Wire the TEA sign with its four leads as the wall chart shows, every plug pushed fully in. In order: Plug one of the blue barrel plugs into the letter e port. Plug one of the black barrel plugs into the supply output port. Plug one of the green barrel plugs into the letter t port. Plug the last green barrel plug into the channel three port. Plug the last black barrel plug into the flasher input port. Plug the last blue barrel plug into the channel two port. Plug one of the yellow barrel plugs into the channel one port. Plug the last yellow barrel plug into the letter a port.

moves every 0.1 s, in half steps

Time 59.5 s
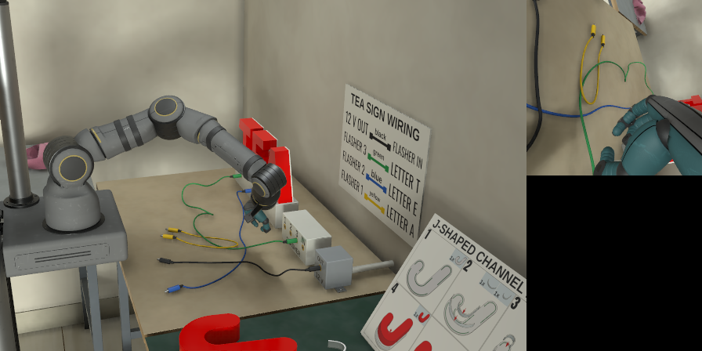C521 R505684632529594520442501582009t514524591i514555592m505537562e447615644

R422498478500416502500e494460469
R425500480500414500500e492468483
R425502482500414500500
R427502482500414500500
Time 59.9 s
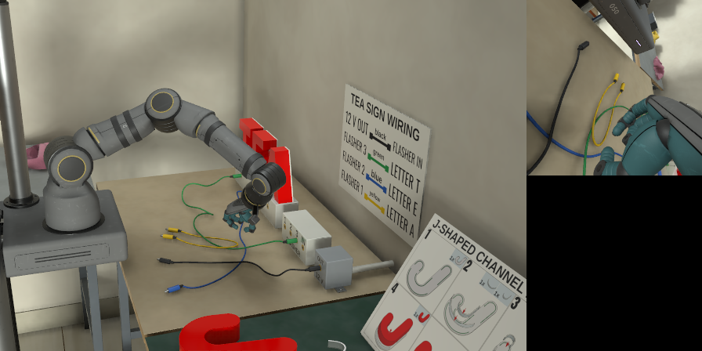C521 R492684629517594531411501545009t514524591i514555592m505537562e446610640

R425502484500414502500
R425504484498414502500
R425504484498414502500
R427504483498416502500
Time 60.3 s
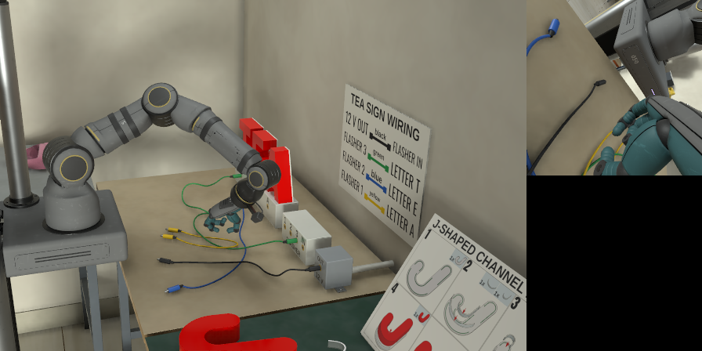C521 R482684627504594534400501508009t514524591i514555592m505537562e443607645

R427502483500416502500e461482554
R427502483500414502500
R425502484500414500500
R425504486500414500500e438474561
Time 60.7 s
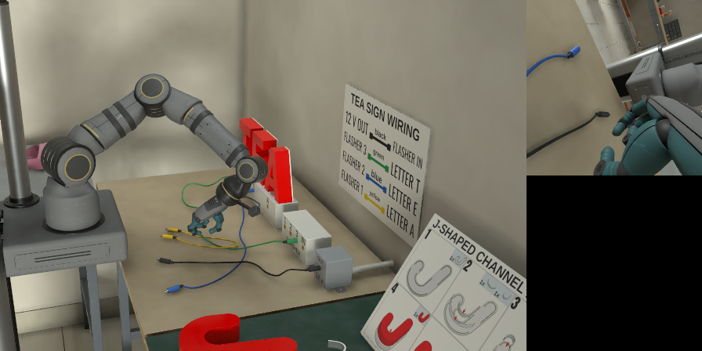C521 R469685625487594532408501460009t514524591i514555592m505537562e437604652

R425504486498414500500e427486574
R425504486498414502500e417504588
R425506486498414502500e406518595
R425510486498416502500e400530594
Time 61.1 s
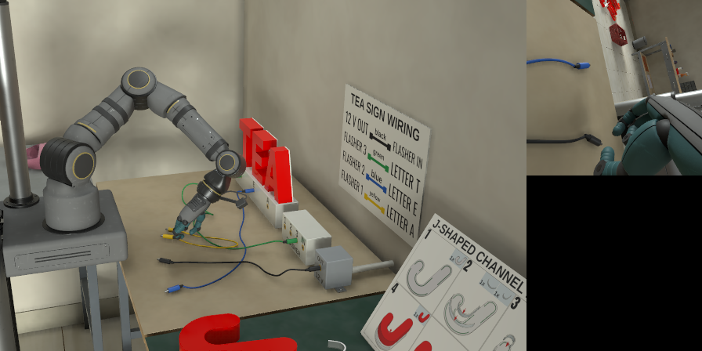C521 R459686623476594525430501429009t514524591i514555592m505537562e426603664

R432518487498424500500e399540588
R440528490498432500500e405548577
R458536491500452500500e433552559
R475540493500468500500e463546537
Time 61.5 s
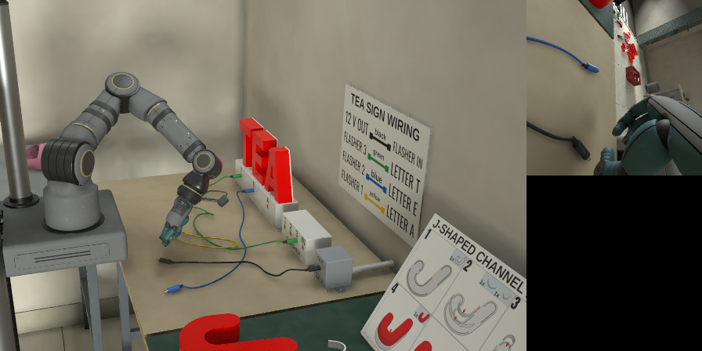C521 R448689621469594514461501408009t514524591i514555592m505537562e412609677

R489532495
hold
hold
hold
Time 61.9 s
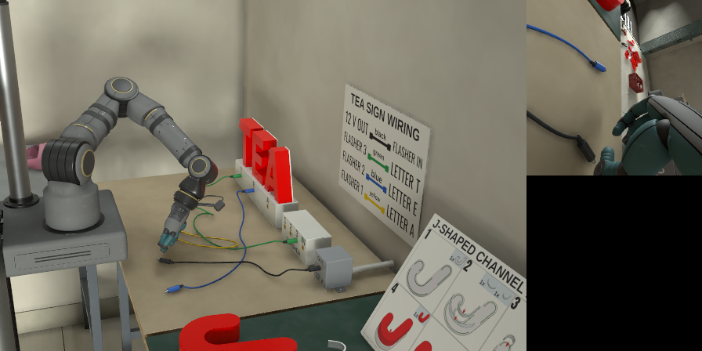C521 R447693620468594512467501406009t514524591i514555592m505537562e410613679

hold
R504514499
R506528499498500500500
R508548497
R510558497
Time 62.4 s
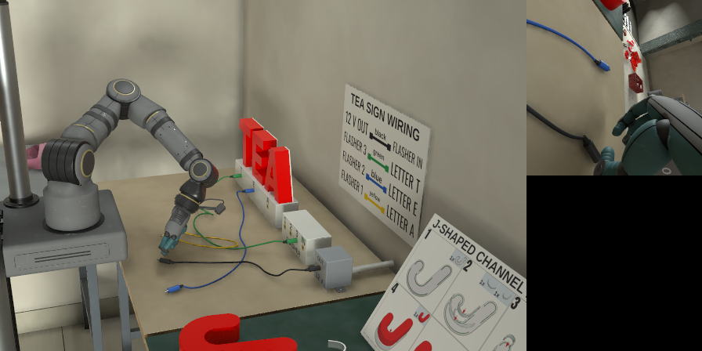C521 R448697620468594511467500406009t514524591i514555592m505537562e411615679

R508556497
R504546499
R502530498
hold
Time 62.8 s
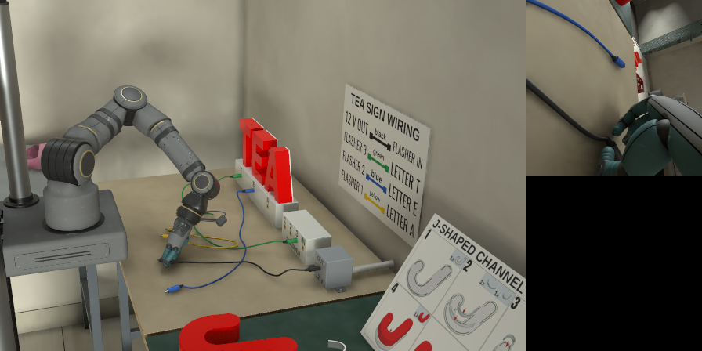C521 R448704620467594511467500406009t514524591i514555592m505537562e415619679

hold
R502502500t500502500i500497500
Rt501504500i501495500
hold
